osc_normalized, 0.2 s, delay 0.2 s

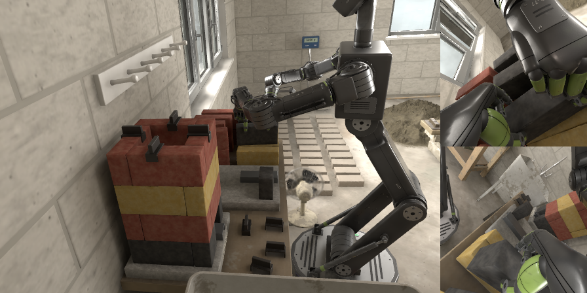R 398 -102 186, 25 8 -97, -28 96 1, 32, tips 15 14 124, 15 78 125, 7 44 71, -9 40 63, -21 39 56. L 503 -72 187, 1 0 -100, -26 96 0, 31, tips 15 -15 124, 14 -79 125, 7 -44 70, -10 -40 62, -21 -39 56. Base. Camera 119 1354 813, 31 -84 -44, -95 -31 -7

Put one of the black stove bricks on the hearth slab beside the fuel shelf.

[-0.005, -0.002, 0.114, 0.000, 0.000, 0.000, 0.64, 0.000, 0.000, 0.000, 0.000, 0.000, 0.000, 0.000, 0.000, -0.011, -0.003, 0.000, -0.008, 0.006, 0.007, -0.007, -0.004, 0.000, 0.113, 0.000, 0.000, 0.000, 0.65, 0.000, 0.000, 0.000, 0.000, 0.000, 0.000, 0.000, 0.000, -0.006, 0.000, 0.000, -0.008, -0.001, -0.001, -0.008, 0.000, 0.000, 0.000]
